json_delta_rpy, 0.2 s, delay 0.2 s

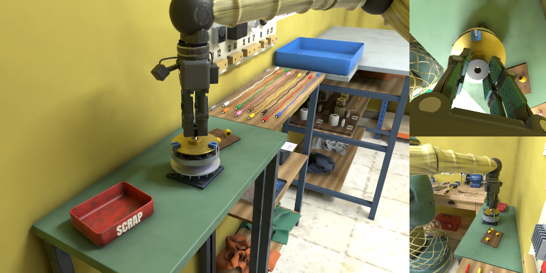R 745 -194 978, 1 0 -100, 50 -87 0, 30. Camera 473 424 1294, 33 -83 -46, -93 -37 -1

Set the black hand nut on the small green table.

{"arm": {"position": {"x": -12.2, "y": 31.7, "z": 6.3}, "rotation": {"roll": 0.2, "pitch": 0.1, "yaw": -7.9}, "grip": 0.00}}
